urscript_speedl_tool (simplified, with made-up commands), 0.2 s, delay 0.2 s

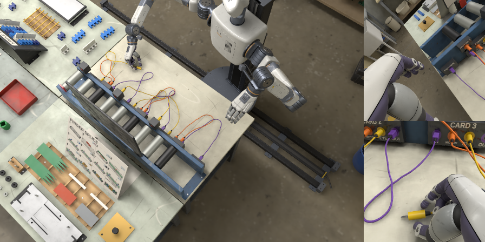R -338 1865 1136, 42 80 -43, -72 1 -69, 14, tips 13 26 124, 16 67 125, 6 43 70, -10 40 63, -22 40 57. L 206 1463 653, 0 100 0, 76 0 65, 96, tips 15 12 123, 21 -106 124, 4 -106 125, -13 -107 122, -28 -104 102. Base. Camera 1880, -3 93 38, 100 3 0

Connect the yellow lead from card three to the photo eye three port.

right: speedl(in_tool([0.008, 0.005, 0.008, 0.09, -0.03, -0.17]), a=5)
right: rq_move(215)
right: set_thumb([0.007, -0.003, 0.001])
right: set_index([-0.004, 0.005, 0.000])
right: set_middle([0.000, 0.000, 0.005])
right: set_ring([0.000, 0.000, 0.000])
right: set_little([0.000, 0.000, 0.000])
left: speedl(in_tool([0.000, 0.000, 0.000, 0.00, 0.00, 0.00]), a=5)
left: rq_move(0)
left: set_thumb([0.000, 0.000, 0.000])
left: set_index([0.000, 0.000, 0.000])
left: set_middle([0.000, 0.000, 0.000])
left: set_ring([0.000, 0.000, 0.000])
left: set_little([0.000, 0.000, 0.000])
set_base([0.000, 0.000, 0.00])
